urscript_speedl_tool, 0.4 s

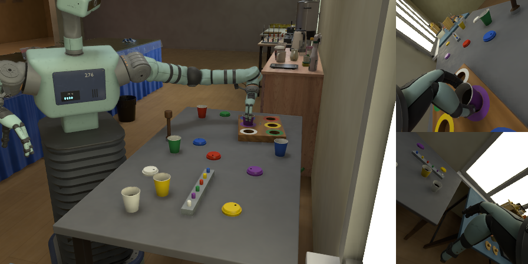R -473 360 841, 0 100 0, 88 0 -47, 81, tips 13 -10 103, 18 89 104, 3 90 105. L 235 507 1549, -1 100 0, 12 0 99, 40, tips 12 -13 104, 20 -65 105, 5 -66 105. Base. Camera 575, 0 35 94, 100 0 0

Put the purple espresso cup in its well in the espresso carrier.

speedl(in_tool([0.000, 0.000, 0.000, 0.00, 0.00, 0.00]), a=5) # right
rq_move(0) # right
set_thumb([0.000, 0.000, 0.000]) # right
set_index([0.000, 0.000, 0.000]) # right
set_middle([0.000, 0.000, 0.000]) # right
speedl(in_tool([-0.001, 0.001, 0.019, 0.00, 0.00, 0.00]), a=5) # left
rq_move(175) # left
set_thumb([0.000, 0.000, 0.000]) # left
set_index([0.000, 0.000, 0.000]) # left
set_middle([0.000, 0.000, 0.000]) # left
set_base([0.000, 0.000, 0.000])
